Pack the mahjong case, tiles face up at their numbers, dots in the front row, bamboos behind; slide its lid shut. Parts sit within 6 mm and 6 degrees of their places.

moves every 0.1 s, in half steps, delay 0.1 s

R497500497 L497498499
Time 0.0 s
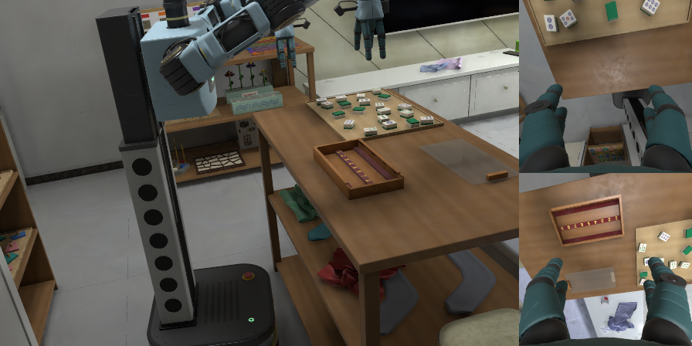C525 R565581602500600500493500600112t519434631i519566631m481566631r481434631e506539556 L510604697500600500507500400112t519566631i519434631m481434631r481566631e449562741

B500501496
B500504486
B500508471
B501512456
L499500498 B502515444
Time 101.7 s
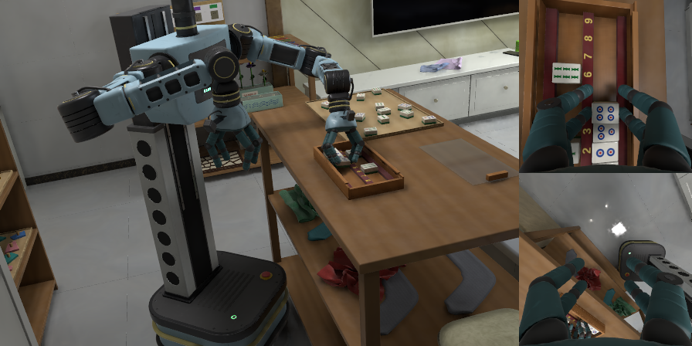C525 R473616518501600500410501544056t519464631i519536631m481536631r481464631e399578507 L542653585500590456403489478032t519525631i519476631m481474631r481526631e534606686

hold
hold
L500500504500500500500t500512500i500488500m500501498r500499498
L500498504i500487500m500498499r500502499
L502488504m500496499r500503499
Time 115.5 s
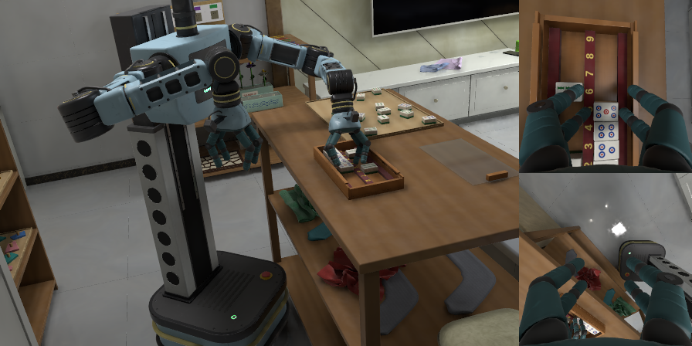C525 R473616518501600500410500544056t519464631i519536631m481536631r481464631e399578507 L545650579500590457403490478058t519538631i519463631m481470630r481529630e535603679

L516424589506478499500r500507501
L523438625508466499500
L528456651510458498500
L529476666510450498500m500499500
L531488674510446498500
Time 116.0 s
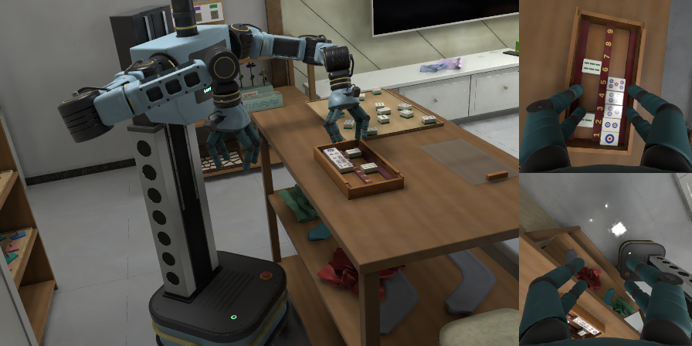C525 R473616518501600500410500544056t519464631i519536631m481536631r481464631e399578507 L548638595507591460407491464058t519538631i519463631m481463631r481537631e536597693

L530496677510442498500
L530498677509440496500
L528500677507438495500
L528500677506440493500
L528508677503442492500
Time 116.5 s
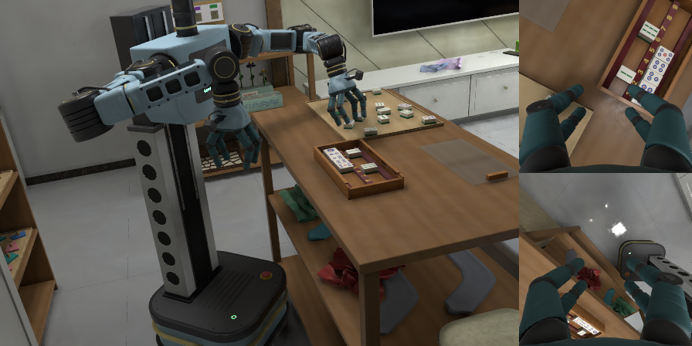C525 R473616518501600500410500544056t519464631i519536631m481536631r481464631e399578507 L555636628522593470427496432059t519538631i519463631m481463631r481537631e525591719

L527516675502446490500
L524536664501450491500
L520554644501458493500
L514568605500470496500
L509570566500482496500
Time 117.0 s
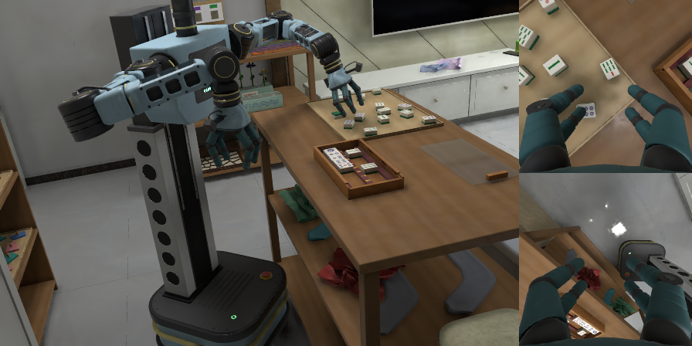C525 R473616518501600500410501544056t519464631i519536631m481536631r481464631e399578507 L560640660536591481455499411059t519538631i519463631m481463631r481537631e506579737

L502552534
L498530516
hold
hold
hold
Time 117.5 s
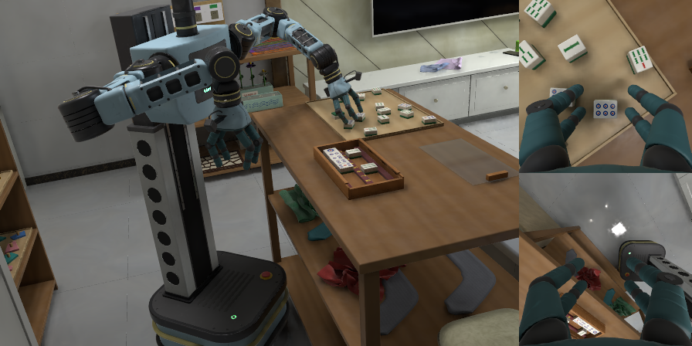C525 R473616518501600500410500544056t519464631i519536631m481536631r481464631e399578507 L562650668539591484462500408059t519538631i519463631m481463631r481537631e502577739

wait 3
L500498500
L499498498
hold
L499498498
hold
hold
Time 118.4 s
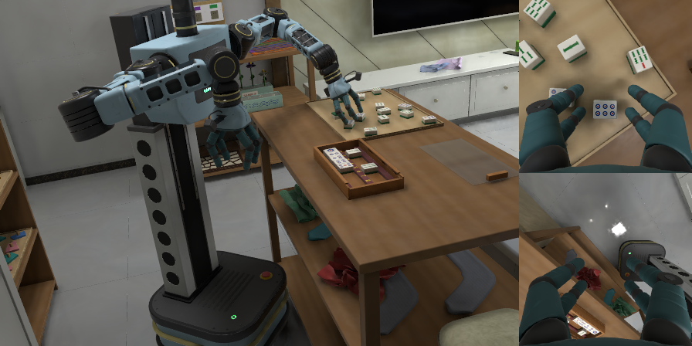C525 R473616518501600500410501544056t519464631i519536631m481536631r481464631e399578507 L562650668539591484462500408059t519538631i519463631m481463631r481537631e502577739

hold
L500510500t500495500i500505500m500505500r500495500
L500520500
L500524500t500499500i500501500m500501500r500499500
L500522500t500496499i500507499m500507499r500493499
Lt500499500i500501500m500501500r500499500
Lt500496499i500506499m500506499r500494499
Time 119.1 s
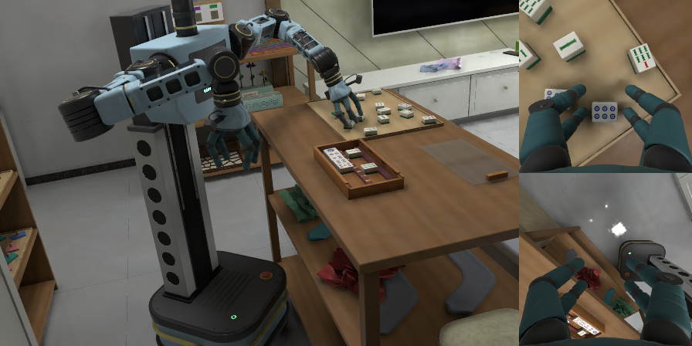C525 R473616518501600500410501544056t519464631i519536631m481536631r481464631e399578507 L562653668539591484462500408051t519534631i519466631m481466631r481534631e503578739

Lt500500501i500499500m500499500r500501500
hold
L498500501i500498501
hold
Lt500495499i500505500m500505500r500495500
L498500501i500505500m500505500r500495500
L498502501501502502500t500495500i500505500
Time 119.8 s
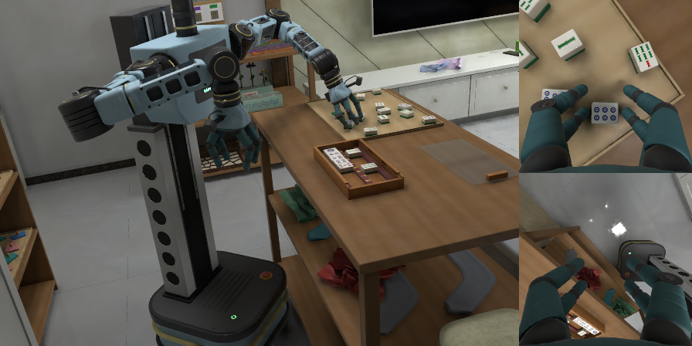C525 R473616518501600500410501544056t519464631i519536631m481536631r481464631e399578507 L562654668539591484462500408044t519530631i519470631m481470631r481531631e504579739

Lt500496500i500504500m500504500r500496500
Lt500498500i500504500m500504500r500496500
Lt500495499i500509498m500509498r500491498
L498494501t500493498i500513497m500513497r500487497
L498470496t500493498i500511497m500513497
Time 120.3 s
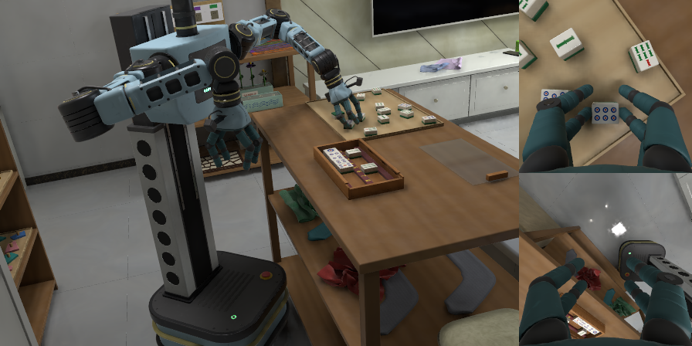C525 R473616518501600500410501544056t519464631i519536631m481536631r481464631e399578507 L562654668538591484461500408030t519524630i519478630m481474631r481526631e504579739

L496442486499504498500t500502501i500495501m500501500r500499500
L491414454497512499500
L487402419496524502500r500498501
L480416378494536502500i500496501m500503500
L477436349493544505500r500496500e589550438
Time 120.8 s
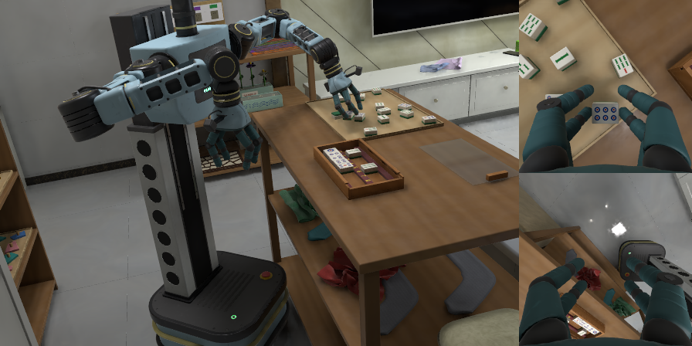C525 R473616518501600500410501544056t519464631i519536631m481536631r481464631e399578507 L561642660537591480455499411032t519524631i519476631m481473631r481527631e504578738

L473462329492550506500
L471480321492554506500m500504500
L470490317492558506500r500496499
L467496316491558508500r500495499
L467498316491558508500m500505499e580544357
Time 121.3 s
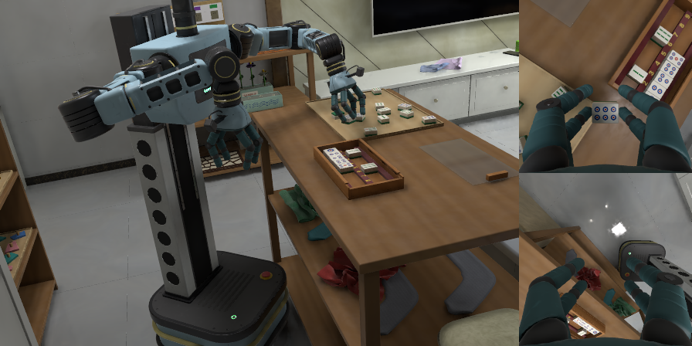C525 R473616518501600500410501544056t519464631i519536631m481536631r481464631e399578507 L556636627524591466428493431033t519525631i519475631m481473632r481527632e522589723

L466500314491558508500r500495499e568536349
L467502316492556508500e556528341
L467506316492554508500m500506498r500494498e541524332
L468514324494548507500e525520335
L471526336494542507500m500506498
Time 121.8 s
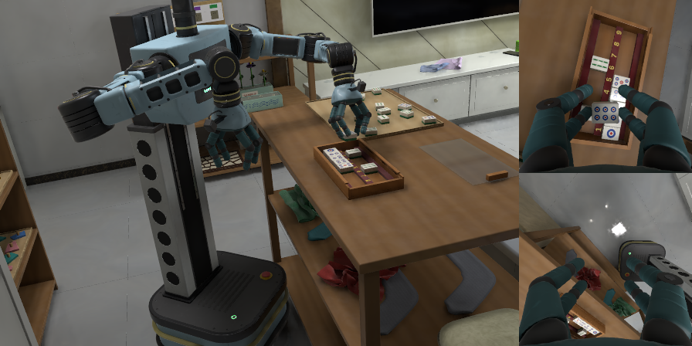C525 R473616518501600500410501544056t519464631i519536631m481536631r481464631e399578507 L549636592503590457409485462033t519525631i519475631m481474632r481526631e536596694

L478542372495530504500
L484552411496518502500m500507499r500493499
L490544452
L495528478
Lm500508498
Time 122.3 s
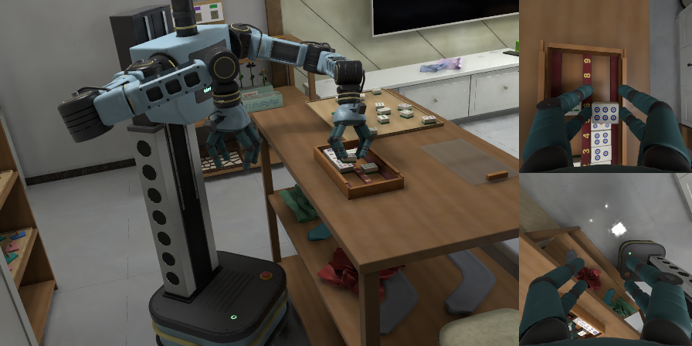C525 R473616518501600500410501544056t519464631i519536631m481536631r481464631e399578507 L545644571493590456404482479033t519525631i519475631m481474631r481526631e536600671

L500504500
L501500502500500500500r500492498
Lm500508498
hold
hold
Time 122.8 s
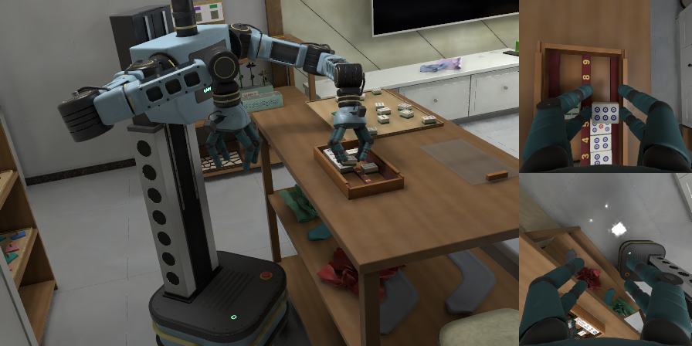C525 R473616518501600500410500544056t519464631i519536631m481536631r481464631e399578507 L545645570493590456404482479033t519525631i519475631m481474631r481526631e536601670

Lm500509498r500491498
hold
L500500504
hold
hold
L500498504m500510498r500490498
Lr500490497
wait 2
L501510502
L502520504498502501500m500511497
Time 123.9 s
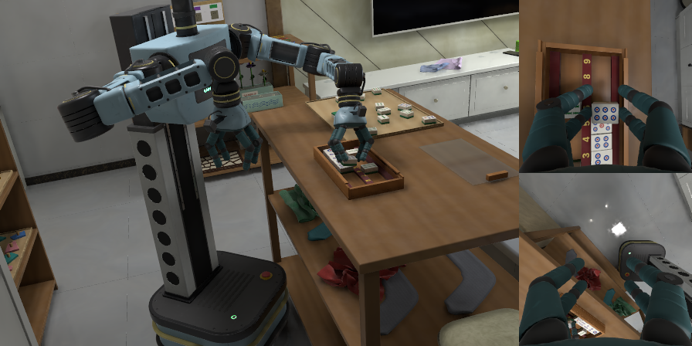C525 R473616518501600500410501544056t519464631i519536631m481536631r481464631e399578507 L546645570493589456404483479033t519525631i519475631m481474631r481526631e536601670

L502530504r500490497
L502534504
L499532503m500511497r500489498
L499526503499500498500
L498518505500500496500m500512497
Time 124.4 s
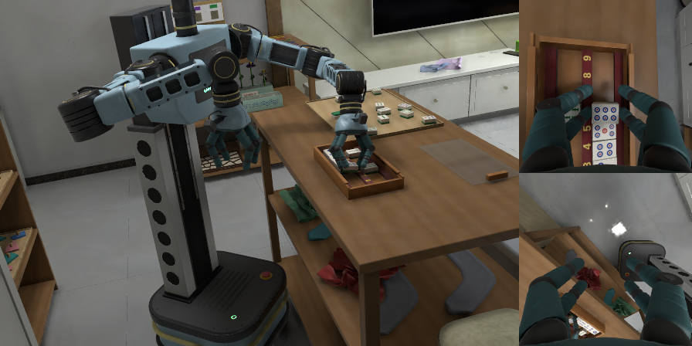C525 R473616518501600500410501544056t519464631i519536631m481536631r481464631e399578507 L546650570493589455404482480033t519525631i519475631m481474631r481526631e535603670

L499512507501500493500
L497506508502500488500r500488497
L496504506503500486500
L496502506
Lm500512497
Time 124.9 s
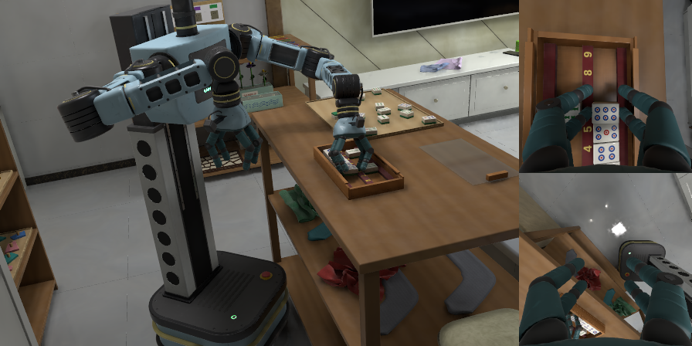C525 R473616518501600500410501544056t519464631i519536631m481536631r481464631e399578507 L546653571498590456403488479033t519525631i519475631m481475631r481526631e535604671

Lr500487497
hold
hold
Lt500512500i500488500m500500499r500499498
L499496503m500498499r500501498
L502486504m500496499r500503499
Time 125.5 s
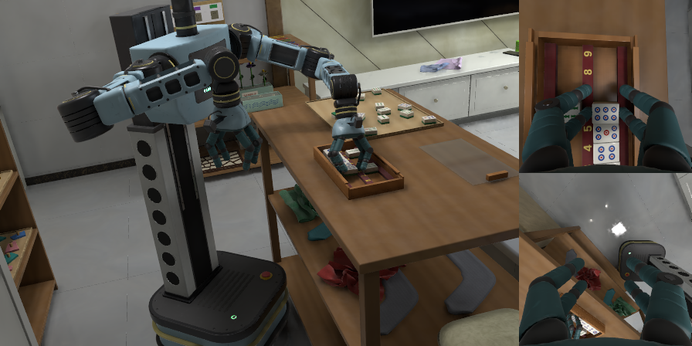C525 R473616518501600500410501544056t519464631i519536631m481536631r481464631e399578507 L546653571500590457403490479042t519530631i519471631m481474631r481527631e535604671

L503472503m500495499r500504499
L503454503m500493500r500505500
L502440504m500493501r500507501e511470500
L499430503r500506501
L499430503
